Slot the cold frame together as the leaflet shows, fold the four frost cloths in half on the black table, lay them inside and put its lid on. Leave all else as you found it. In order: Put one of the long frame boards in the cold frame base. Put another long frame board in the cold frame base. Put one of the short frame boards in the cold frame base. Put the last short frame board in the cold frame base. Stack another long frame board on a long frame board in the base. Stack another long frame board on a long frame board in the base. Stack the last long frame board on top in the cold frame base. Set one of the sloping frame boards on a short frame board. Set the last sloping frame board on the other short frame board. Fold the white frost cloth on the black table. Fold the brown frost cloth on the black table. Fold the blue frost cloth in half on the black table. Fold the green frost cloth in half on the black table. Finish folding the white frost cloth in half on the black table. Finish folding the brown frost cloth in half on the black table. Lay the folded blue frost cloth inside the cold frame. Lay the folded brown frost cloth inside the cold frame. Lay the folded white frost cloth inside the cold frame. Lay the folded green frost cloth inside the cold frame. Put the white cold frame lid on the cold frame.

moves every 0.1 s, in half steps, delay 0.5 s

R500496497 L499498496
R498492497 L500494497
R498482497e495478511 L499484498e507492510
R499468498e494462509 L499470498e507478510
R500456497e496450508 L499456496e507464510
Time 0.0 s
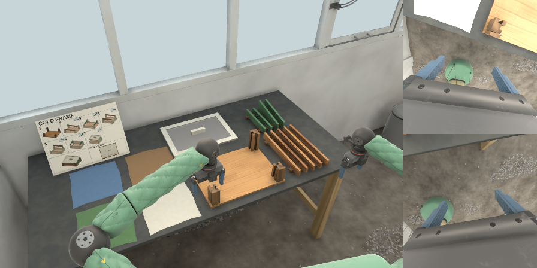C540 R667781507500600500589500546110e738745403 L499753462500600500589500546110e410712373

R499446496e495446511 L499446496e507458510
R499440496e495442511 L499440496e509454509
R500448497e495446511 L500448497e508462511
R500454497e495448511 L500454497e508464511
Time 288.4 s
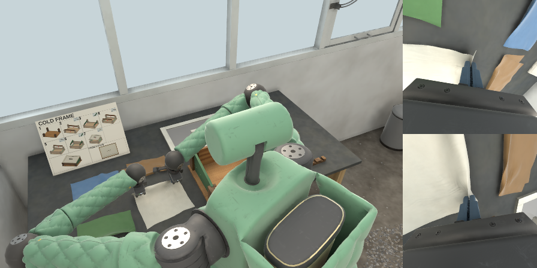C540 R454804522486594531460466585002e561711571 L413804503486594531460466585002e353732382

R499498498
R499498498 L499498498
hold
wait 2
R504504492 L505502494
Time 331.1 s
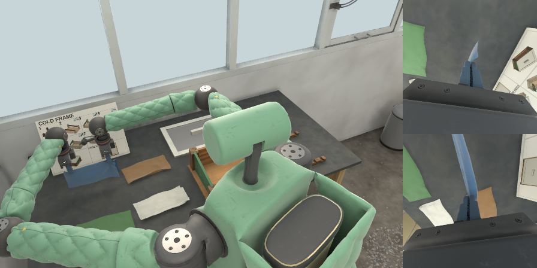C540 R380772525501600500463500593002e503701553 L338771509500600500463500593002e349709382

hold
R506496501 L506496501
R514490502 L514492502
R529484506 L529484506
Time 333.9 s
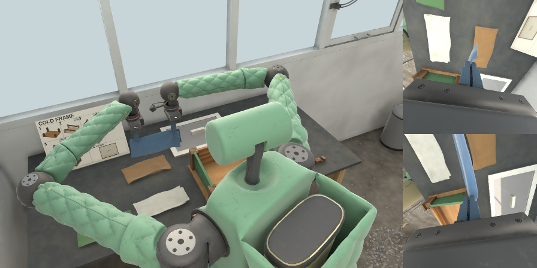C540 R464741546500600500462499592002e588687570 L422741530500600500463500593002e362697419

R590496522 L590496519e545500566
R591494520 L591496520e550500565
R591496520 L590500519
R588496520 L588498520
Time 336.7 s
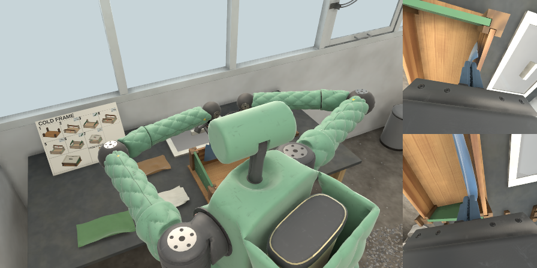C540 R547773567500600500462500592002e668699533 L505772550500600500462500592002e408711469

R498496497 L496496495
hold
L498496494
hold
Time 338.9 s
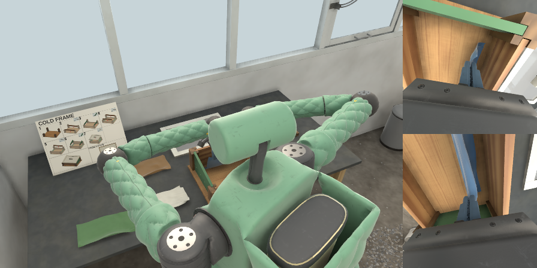C540 R551786556498600503462496592002e672699528 L509786539499600504462496592002e406718466

R512528469503500500500 L511526467503500500500
R512526472503500500500 L511526470503500500500
R510524473503500500500 L508524474
R510522476503500500500 L510524476501500502500
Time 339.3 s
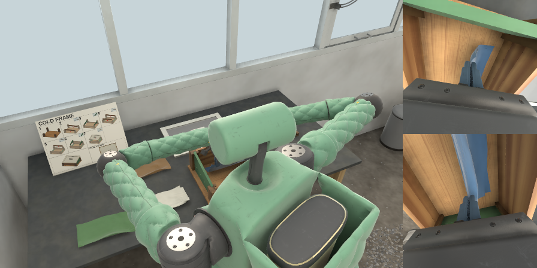C540 R554792549497600506462493592002e674700525 L512792532498600506462493592002e405722465

R510520476503500500500 L510522476502500503500
R508518477 L508520477
R508516480 L506516481
R505510486 L504510485
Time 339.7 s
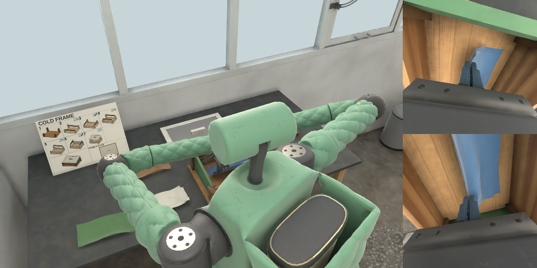C540 R556798544497600508462491592002e676700524 L515798526497600508462491592002e405725464

hold
R500498497
hold
hold
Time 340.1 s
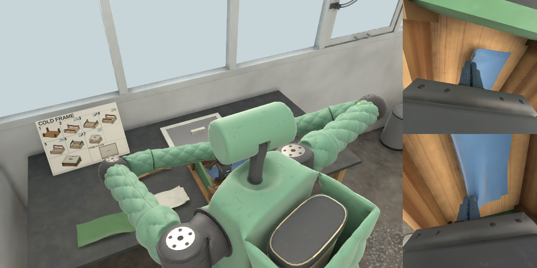C540 R558803539496599509462490592002e676700524 L516803522496599509462490592002e406728464

hold
R500496497501500502511 L500496497502500499511
R500494497501500502518 L500496497502500499517
R500494497 L499494498
R499492498499500498519 L499492498500500500503
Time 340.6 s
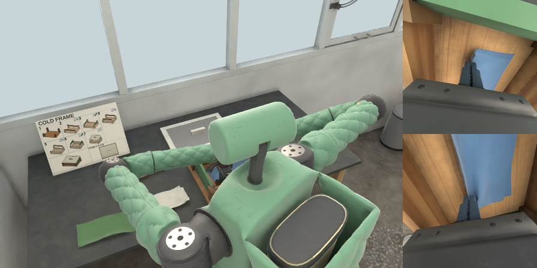C540 R559804538496600509462490592002e676700523 L517804521496599509462490592002e406728464

R499484496498500497500 L500484497497500500500
R500474493495500496505 L503474493493500497505
R503464490490500497500 L503464490490500497500
R503458490489500495500 L503458490489500495500
R504462492492500496500 L501460492490500497500
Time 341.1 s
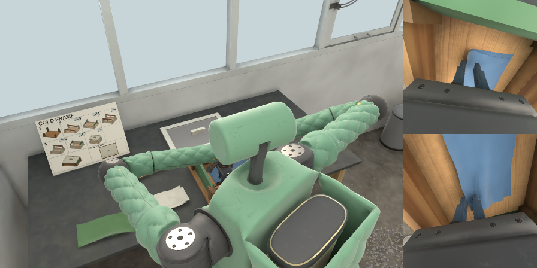C540 R559804538496599510462490592023e676700523 L517804521497599510462490592022e405728464

R501470494493500497500 L501470494493500497500
R501482494 L501482494496500498500
R499492496497500500503 L500492497499500498503
hold
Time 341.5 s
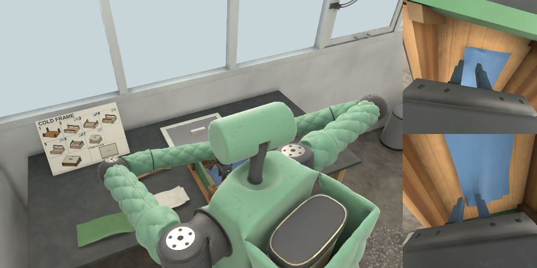C540 R559798537498600504462495592028e677699522 L517798520498600505462495592027e405726464

L500498497
hold
R500496497
hold
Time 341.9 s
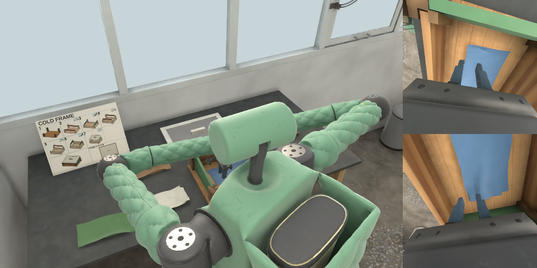C540 R559794537500600500462500592028e678699521 L517793519500600500462500592027e405725464

hold
hold
R499486498 L498486497
R497470500 L496470498500500500503
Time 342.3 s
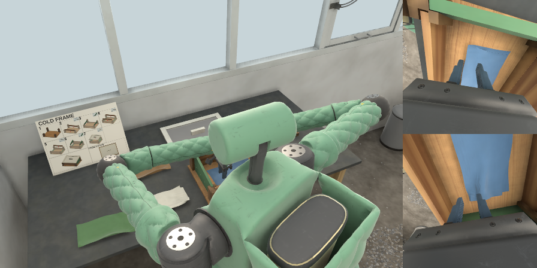C540 R559794536500600500462500592031e678699521 L517794519500600500462500592030e405725464

R496448498e504506495 L494448499e501492502
R494434495502500499504 L493434497e498474504
R490420497 L492424496
R484418499500500500505 L486418498
R464426501 L467424499
R440444502 L442442502500500500503
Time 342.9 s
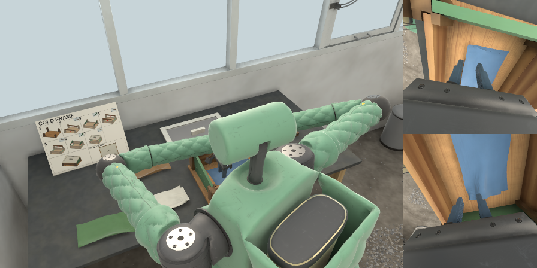C540 R559790537500600500462500592031e679699520 L517790520500600500462500592033e404723464

R415464505 L416466504
R397484505 L399484504
R393496506 L395496502
R395498505 L396498503
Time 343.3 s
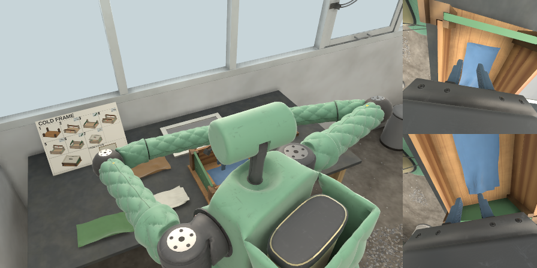C540 R556774537500600500462500592036e678699521 L515774520500600501462500592033e400714463

R397496505e391496581 L401498503
R397496505e388496574 L398496502
R397496508e388498566 L398496502
R396498506e386498560 L396498503
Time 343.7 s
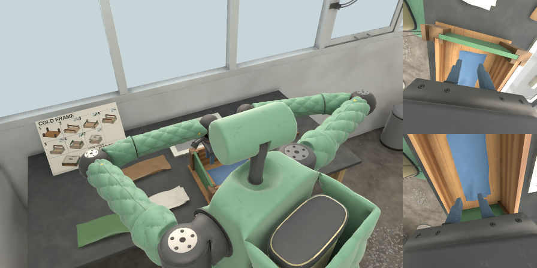C540 R538769539500600500462500592036e660700540 L497769521501600500462500592036e388710452

R393498506 L395498505
R395498505 L395498505
R396496506 L395496502
R396496506 L395496502
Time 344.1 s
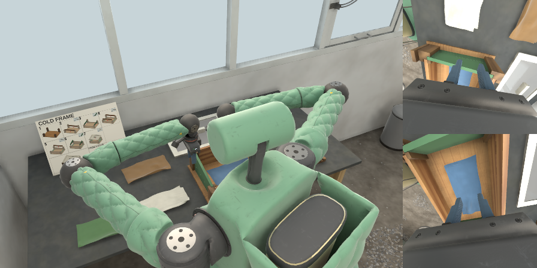C540 R517769541500600500462500592036e638699555 L475769523501600500462500593036e376709440

R396496506 L396496503
R396498506e384500524 L396496503
R396498506 L395498505
R397500505 L396502503
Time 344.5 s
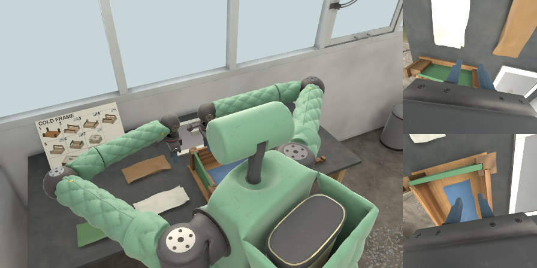C540 R494769543500600500462500592036e615699565 L453769524501600500462500592036e368708428

R405518505503498500500 L406520504502498503500
R415540505505496504500 L419542504505496504500
R436566504508494504500e427534501 L438568503507494503500
R454582504509492506500e443536499 L455582503508492504500
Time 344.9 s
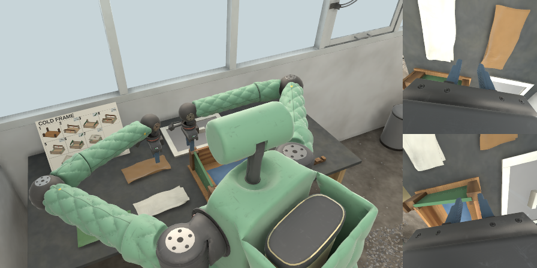C540 R473769545500600500462500592036e592698570 L431769526501600500462500592036e362707418

R466588505508492504500 L467586502508492504500
R472580503508494504500 L473580500508494504500
R478568501 L477564499
R483558497504498502500 L483558497
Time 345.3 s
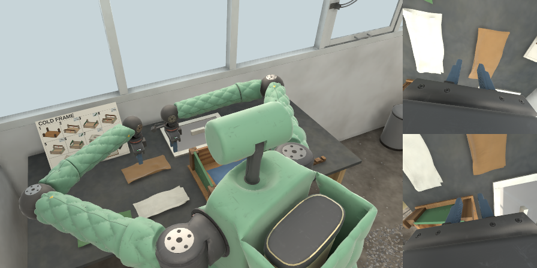C540 R453775547499600502460498592036e575702572 L413775527499600502460498592036e359711411

R487548499 L487548499
R489542498 L489542498501498502500
R492534499e474522494 L492534499
R493526497e478512496 L493526497
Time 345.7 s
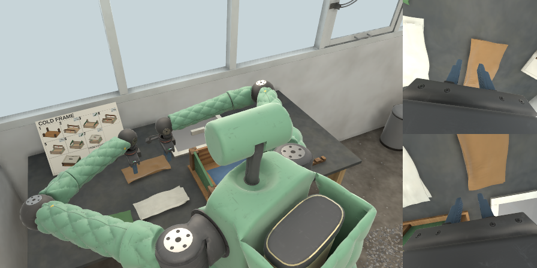C540 R446793548497600507456492589036e568710571 L406793528497600507456492589036e359720408

R496510498e483510497
Re486512498 L499504496
hold
hold
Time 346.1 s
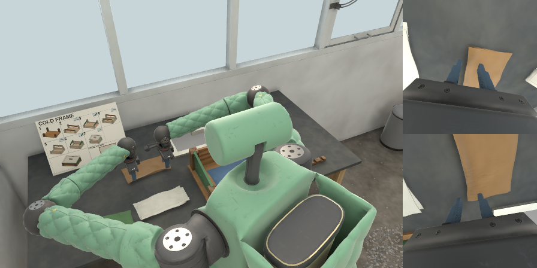C540 R443803548496600508455491589036e564715571 L403803528496600508455492589036e360724408

R500506497 L500504497
R500514497 L500512497
R500516497 L500518497
R500514497 L500516497
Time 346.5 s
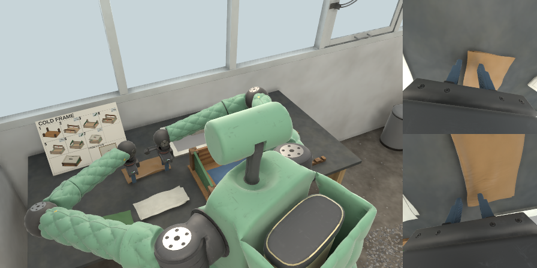C540 R443806548496600508455491589036e563715570 L402806528496600508455491589036e360725408

R499512496 L500510497
R499508496 L500506497
R500502497
hold
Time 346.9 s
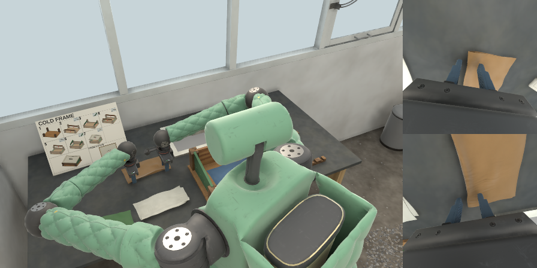C540 R443808548496600508455491589036e563717570 L402808528496600508455491589036e360727408

hold
R500500500500500500494 L499502498500500500494
R500500503500500500488 L498502501500500500488
R499500506 L498502504
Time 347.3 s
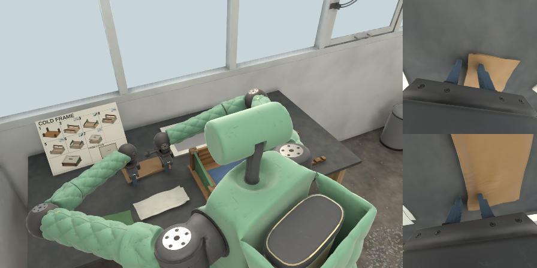C540 R443811548496600508455491589036e563718570 L402811528496600508455491589036e360727408

R496500508502500499494 L495502506502500499481
R495498506 L495500506
R495498506501500502491 L496500505501500502492
R496498505501500502491 L496500505501500502491
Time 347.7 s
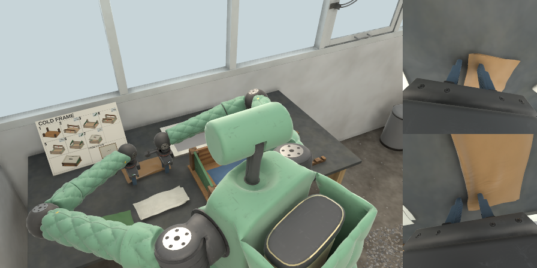C540 R443811548496600508455492589027e563718570 L402811528496600507455492589037e360728409

R499498506500500500495 L498500504500500500495
R497498507500500500495 L496498505500500500495
R496498508 L496498508
hold
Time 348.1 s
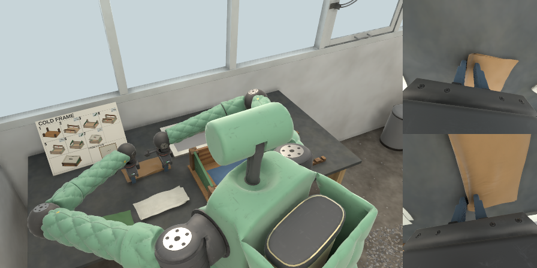C540 R442811549497600508455492589011e562718570 L401811530497600508455492589011e361728409

hold
hold
hold
R500486500500500500500 L498488501
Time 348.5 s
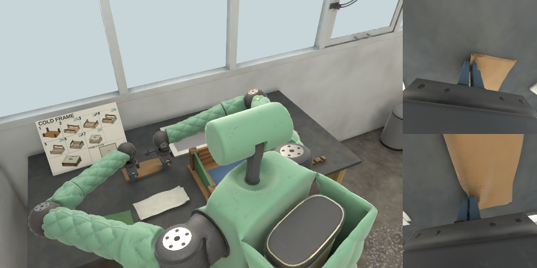C540 R441811551496600507455492589003e562718570 L401811531496600507455492589003e361728410

R498474501499500498500 L498476501499502498500
R498462501497500500500e488484501 L498462501498502497500
R497458500496500498500 L498458501496500498500
R498450501496500498500 L498450504496500498500
R497444502496500498500 L498446504496500498500
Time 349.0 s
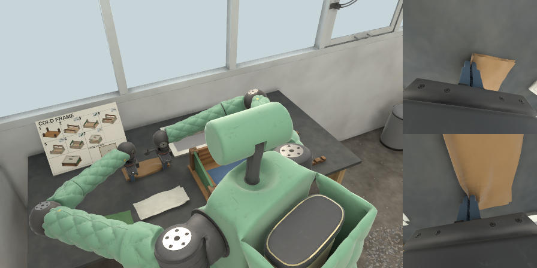C540 R441810552496600507455492589003e562718570 L400810532496600507455492589003e361727411

R496442505496500498500 L496440505496500498500e504474519
R495438506496500498500 L496438505496500498500e504472519
R496432505495500496500 L496434505496500498500
R497430502 L495432504496500498500
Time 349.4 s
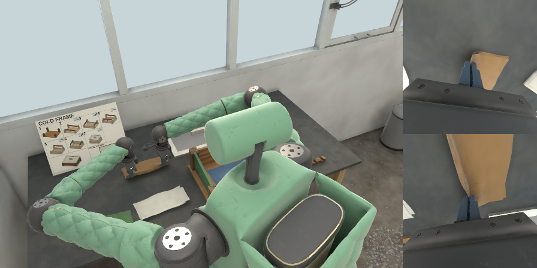C540 R440802553498600505455495589003e562713571 L400803533498600505456495589002e361724412

R497422502498500497500 L497422502496500498500
R497416500e488466501 L499416498
R500408497e493462500 L500406497
R501404494500500500500e496464501 L501406494
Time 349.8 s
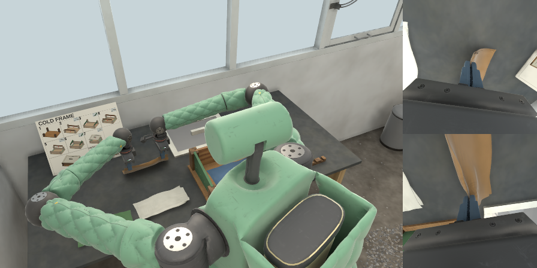C540 R440790554499600502455498589003e563708571 L399791534499600502456498590002e361717413

R501404494e493466500 L501402494e503480510
R504406495e493468500 L503408493e502470513
R508402497e499462498 L506402498
R518404497 L516404498
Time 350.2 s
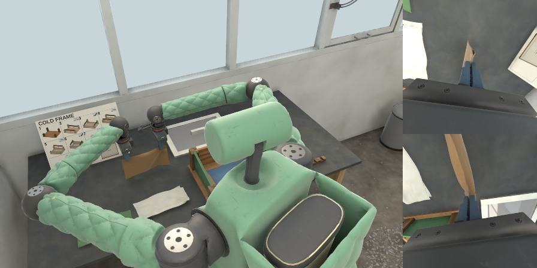C540 R439774555500600501455500589003e564701572 L399774535500600500456500590002e360709414

R540420498 L542422500
R563438502500502500500 L562438504
R584466506 L580464509
R592482508e580502499 L591482510500502500500
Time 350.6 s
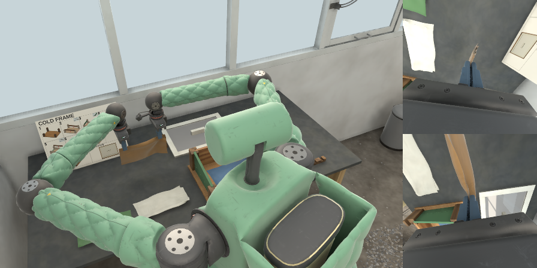C540 R440754555500600500455500589003e566691571 L399754535500600500456500590002e359699414

R593496509499502498500e581502496 L593494509
R593498509 L593496509500502500500
R592498505 L592500508499502498500
R592496505500502500500 L592498508
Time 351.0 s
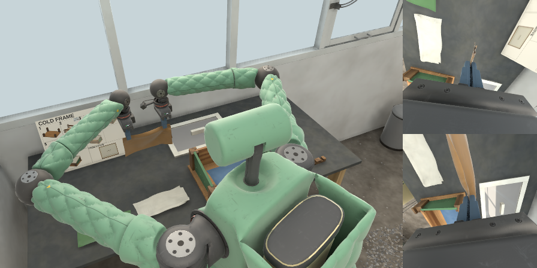C540 R452741555500600501456499590003e578687571 L411742536500600500456500590002e362693419

R594496506 L593498509500502500500
R592496508 L593496509
R595496508e586506475 L596496510502502499500
R595498508499502498500 L593496509502502499500
